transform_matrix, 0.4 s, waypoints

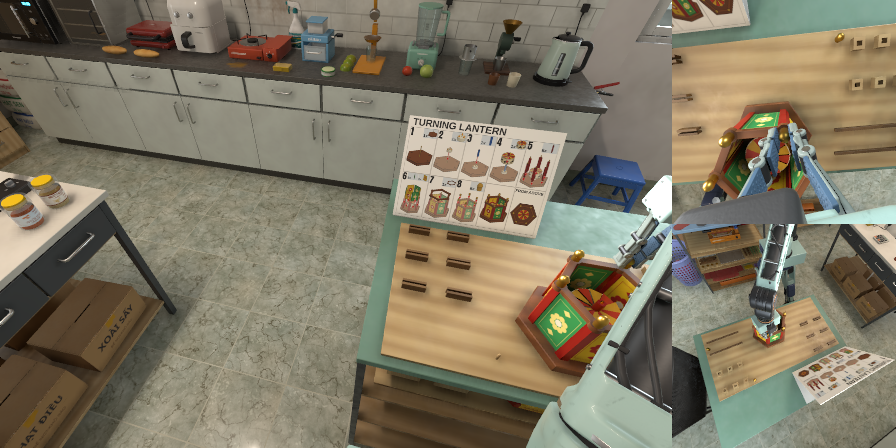R 551 -320 203, 0 1 -100, 17 -99 -1, 17. Base. Camera -1 155 720, 68 17 -71, 25 -97 0
matrix: 0.986 0.169 0.004 0.551 0.169 -0.985 0.013 -0.320 0.006 -0.012 -1.000 0.203; gripper: 0.017
base: 0.000 0.000 0.000

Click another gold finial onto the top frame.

matrix: 0.986 0.169 0.004 0.551 0.169 -0.985 0.013 -0.320 0.006 -0.012 -1.000 0.198; gripper: 0.009
